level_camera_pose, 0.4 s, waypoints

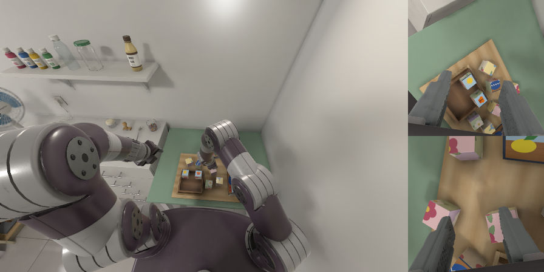R 63 774 444, 27 90 35, 31 26 -91, 54. L -229 540 350, 3 88 48, 68 -37 64, 58. Base. Camera 873, 0 75 66, 100 0 0
R516694361527590535531526409054 L443635337503588548568463564058 B500500500

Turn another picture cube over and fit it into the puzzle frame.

R500692368507585552587520455054 L443635337503588548568463563058
